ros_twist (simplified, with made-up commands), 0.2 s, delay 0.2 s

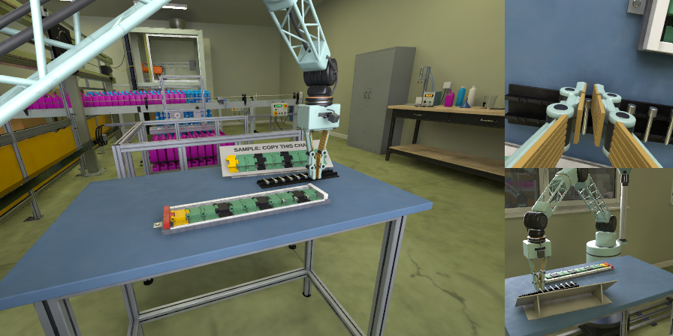R 558 -768 37, 0 0 -100, -1 100 0, 9. Camera -152 -304 324, 91 -29 -31, -31 -95 -3

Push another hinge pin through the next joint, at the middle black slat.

twist: {linear: {x: -0.055, y: 0.059, z: 0.063}, angular: {x: 0.00, y: 0.00, z: 0.00}}
gripper: {position: 0.000}
